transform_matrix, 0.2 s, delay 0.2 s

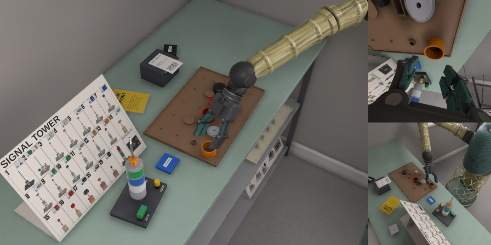R 724 -21 90, 15 59 -79, -97 26 0, 62. Base. Camera 307 757 1122, 37 -57 -74, -84 -55 0
matrix: -0.206 -0.966 0.154 0.724 -0.766 0.257 0.589 -0.021 -0.609 0.003 -0.793 0.090; gripper: 0.062
base: 0.000 0.000 0.000

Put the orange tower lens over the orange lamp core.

matrix: -0.206 -0.966 0.154 0.724 -0.766 0.258 0.589 -0.020 -0.608 0.003 -0.794 0.072
